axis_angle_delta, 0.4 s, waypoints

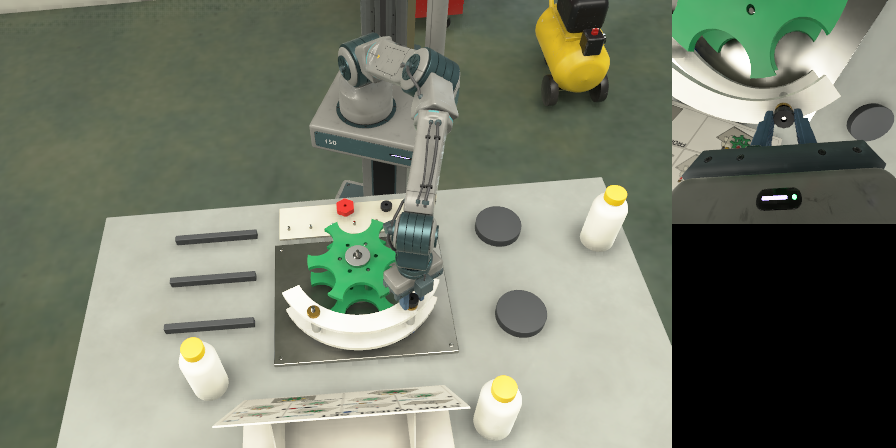R 643 295 126, 0 0 -100, -79 61 0, 28. Base. Camera 1306 450 1259, -56 -26 -79, -34 94 -7

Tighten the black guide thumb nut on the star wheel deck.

position: 0.0 0.0 0.0; rotation: 0.00 0.00 -1.00 28.2; gripper: 3.8
base: 0.0 0.0 0.0
